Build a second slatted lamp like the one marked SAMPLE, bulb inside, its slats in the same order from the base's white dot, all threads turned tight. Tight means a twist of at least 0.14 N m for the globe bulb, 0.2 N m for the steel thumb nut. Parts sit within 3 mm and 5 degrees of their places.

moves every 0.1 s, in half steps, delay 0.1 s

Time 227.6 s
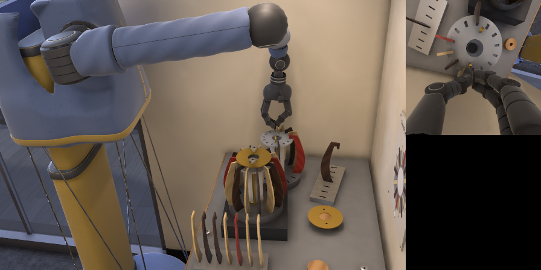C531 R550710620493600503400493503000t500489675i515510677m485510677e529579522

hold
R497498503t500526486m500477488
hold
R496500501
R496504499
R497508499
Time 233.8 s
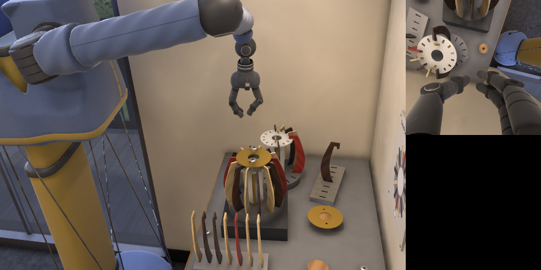C531 R519691610495600503400495506012t500482676i515516678m485516678e498565509

R444500384497504499500
R445500386497504499500
R446500388497504499500e448498389
R446500383497504499500e440494390
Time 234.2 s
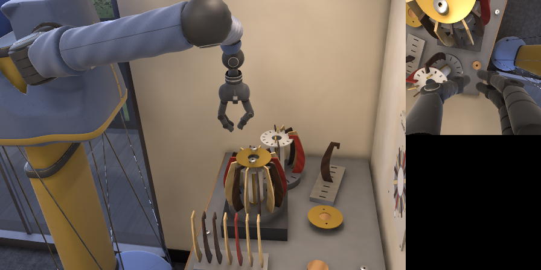C531 R507691585498600503400497509012t500482676i515516678m485516678e489563484

R444500384497504499500e434498390
R444498384497504497500e427504390
R446498383497504497500e419504391
R445500386497504499500e411506392
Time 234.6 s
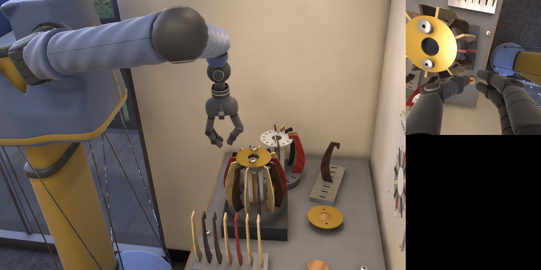C531 R496691559500600502401500512012t500482676i515516678m485516678e475562460

R446500388497504499500e401506393
R445498386497504499500e391510396
R445498386497504499500e384516401
R446500390497504499500e377516403
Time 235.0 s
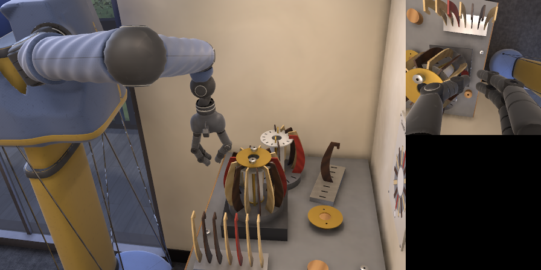C531 R484691533502600502401502515012t500482676i515516678m485516678e453563437

R449502391497504497500e371522412
R449508393497504497500e364532416
R449522397497504499500e369542430
R461548420497504499500e404550451
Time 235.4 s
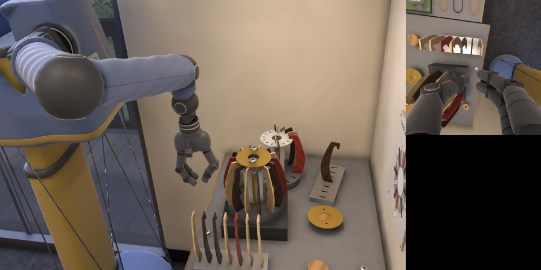C531 R473693509505600501402504518012t500482676i515516678m485516678e425568418

R476574451e450554473
R489574481e485544488
R497554497497500499500
R499528504
